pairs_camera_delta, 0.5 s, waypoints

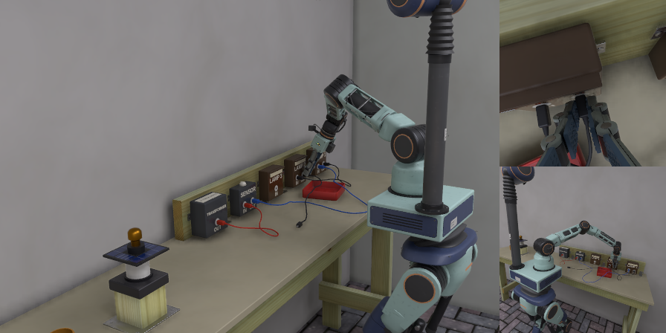R 250 18 2390, -36 80 48, 54 -24 80, 13. Base. Camera 704, -3 -97 -26

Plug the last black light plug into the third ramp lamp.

position x=+1 y=+0 z=-1 rotation rx=+0.0 ry=-0.4 rz=-0.1 grip=+28 | base forward=+0 left=+0 turn_left=+0.0
